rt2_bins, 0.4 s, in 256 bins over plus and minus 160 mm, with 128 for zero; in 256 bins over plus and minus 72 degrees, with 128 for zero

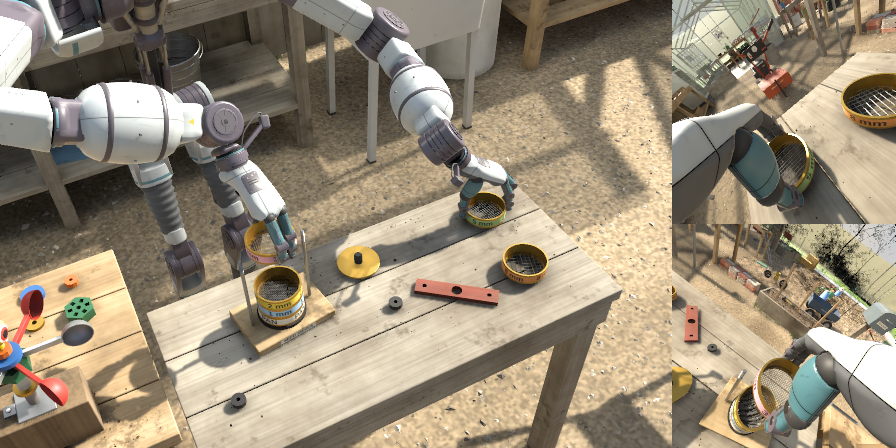R 622 -47 1042, -1 1 -100, 100 0 -1, 94, tips 21 2 154, 34 116 155, 9 117 155. L 645 530 813, 1 1 -100, -31 -95 -1, 94, tips 22 -3 154, 33 -118 155, 9 -119 154. Base. Camera 1568 -449 2088, -61 36 -71, 55 83 -5

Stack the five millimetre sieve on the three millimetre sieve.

0 127 129 67 128 128 128 85 128 128 128 128 128 128 128 128 128 128 128 128 128 128 128 84 127 137 130 129 122 129 128 121 130 128 128 128
